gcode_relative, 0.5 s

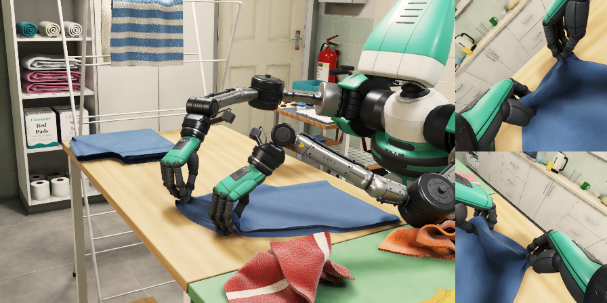R 743 -94 35, -7 22 -97, 95 31 1, 0, tips 19 52 120, 25 60 127, 4 52 123, -12 51 122, -28 53 109. L 711 51 17, -2 -3 -100, -98 18 2, 4, tips 19 -44 121, 22 -64 126, 4 -62 125, -13 -58 122, -28 -59 109. Base. Camera 1226 900 478, -49 -82 -29, -86 50 3

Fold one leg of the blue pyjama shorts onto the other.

T1 G91 G1 X-2.1 Y0.2 Z10.8 A-0.8 B-0.3 C0.0 S0.0
T2 G91 G1 X-1.3 Y0.0 Z11.8 A-0.7 B-0.6 C-0.6 S0.0
T2 M100 (thumb) 0.0 -1.1 -0.8
T2 M100 (index) -0.1 3.4 -1.0
T2 M100 (middle) -0.3 1.0 0.2
T2 M100 (ring) -0.9 2.2 0.1
T2 M100 (little) -0.2 2.2 0.1
